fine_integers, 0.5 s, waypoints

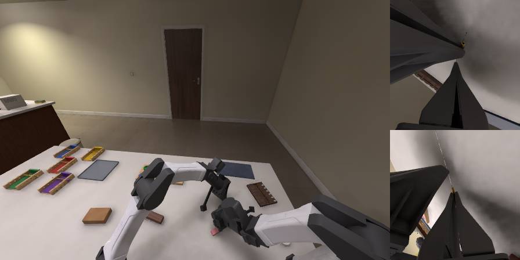R 327 -108 17, 64 45 -63, -56 -29 -78, 3. L 354 -127 20, 3 -65 -76, 75 51 -42, 0. Camera -69 5 672, 87 5 -48, 5 -100 0
32711,-10775,1746,-19875,11440,-4660,267,35447,-12738,1975,10961,24549,-8926,0

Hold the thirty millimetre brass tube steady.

32711,-10775,1746,-19875,11440,-4660,149,35206,-12580,1907,10993,24675,-8952,1800
